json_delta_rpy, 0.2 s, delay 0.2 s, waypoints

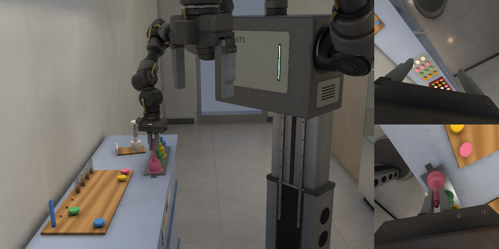R 133 -533 108, 0 0 -100, 53 -85 0, 13. L 576 236 524, 0 0 -100, 0 100 0, 110. Base. Camera 1051 741 657, -63 -73 -28, -75 66 -3

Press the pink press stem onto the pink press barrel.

{"right": {"position": {"x": -0.1, "y": 0.1, "z": -12.5}, "rotation": {"roll": -0.8, "pitch": -0.4, "yaw": 0.0}, "grip": 0.06}, "left": {"position": {"x": 0.0, "y": 0.6, "z": 0.1}}, "base": {"forward": -0.3, "left": 0.0, "turn_left": 0.0}}
